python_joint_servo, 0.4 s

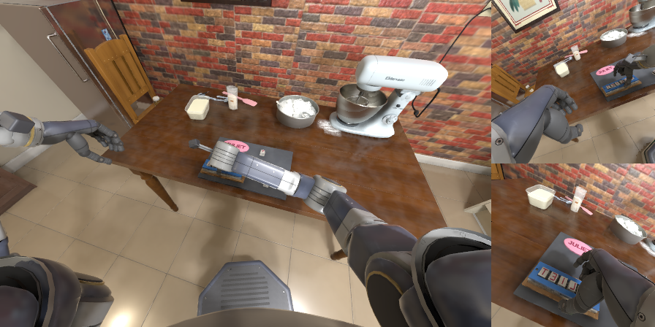R joints 3 52 -68 86 12 -89 91, 526 64 70, 9 26 -96, 94 -34 0, 50, tips 15 2 124, 15 90 124, 6 44 74, -10 40 66, -22 39 60. L joints 75 64 -41 102 84 -101 3, 428 345 262, -3 -26 -97, -97 26 -3, 30, tips 15 -24 124, 21 -69 125, 4 -69 125, -12 -70 122, -28 -72 109. Torso joints 507. Base. Camera 108 -3 601, 61 -4 -79, -6 -100 0
right.servo_j([0.051, 0.908, -1.186, 1.508, 0.212, -1.554, 1.582])
right.gripper.move(0.050)
right.move_thumb(0.015, 0.002, 0.124)
right.move_index(0.015, 0.090, 0.124)
right.move_middle(0.006, 0.044, 0.074)
right.move_ring(-0.010, 0.040, 0.066)
right.move_little(-0.022, 0.039, 0.060)
left.servo_j([1.305, 1.123, -0.717, 1.775, 1.459, -1.758, 0.060])
left.gripper.move(0.030)
left.move_thumb(0.015, -0.024, 0.124)
left.move_index(0.021, -0.069, 0.125)
left.move_middle(0.004, -0.069, 0.125)
left.move_ring(-0.012, -0.070, 0.122)
left.move_little(-0.028, -0.072, 0.109)
torso.move(0.507)
base.move(0.000, 0.000, 0.000)

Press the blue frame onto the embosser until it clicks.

right.servo_j([0.050, 1.018, -1.116, 1.594, 0.309, -1.699, 1.548])
right.gripper.move(0.044)
right.move_thumb(0.015, 0.007, 0.124)
right.move_index(0.015, 0.088, 0.125)
right.move_middle(0.006, 0.044, 0.075)
right.move_little(-0.021, 0.039, 0.060)
left.servo_j([1.305, 1.121, -0.718, 1.776, 1.458, -1.757, 0.060])
left.move_index(0.021, -0.070, 0.125)
left.move_ring(-0.012, -0.071, 0.122)
left.move_little(-0.027, -0.072, 0.109)
